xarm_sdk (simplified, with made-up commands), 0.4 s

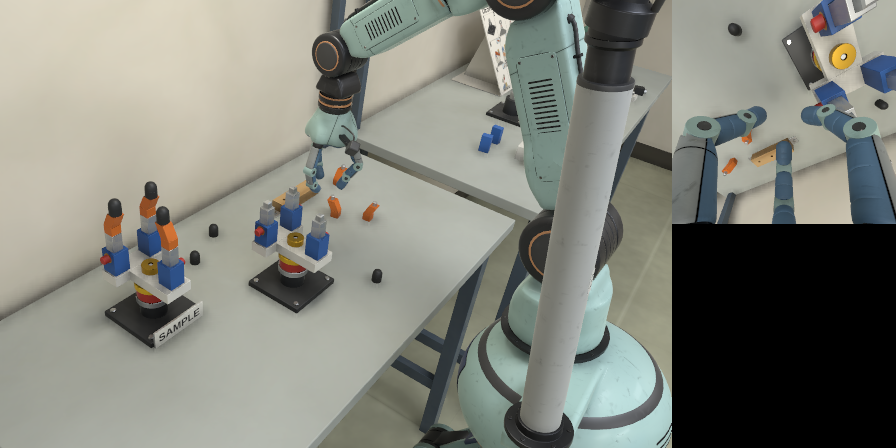R 423 -22 992, 0 1 -100, 88 48 0, 40, tips 0 -28 146, 24 14 147, -24 14 146. Base. Camera -138 848 1609, 43 -70 -57, -81 -58 11
arm.set_servo_cartesian([423.3, -22.2, 991.7, 179.8, -0.3, 118.9])
arm.set_gripper_position(242)
arm.move_thumb(0.0, -28.4, 146.2)
arm.move_index(24.4, 14.3, 146.7)
arm.move_middle(-24.2, 13.9, 146.4)
base.move(0.0, 0.0, 0.0)

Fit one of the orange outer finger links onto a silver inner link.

arm.set_servo_cartesian([419.0, -128.8, 945.5, 179.9, 0.1, 105.4])
arm.set_gripper_position(246)
arm.move_thumb(0.0, -28.7, 146.3)
arm.move_index(24.1, 14.2, 146.6)
arm.move_middle(-24.3, 13.9, 146.3)
base.move(0.0, 0.1, 0.0)
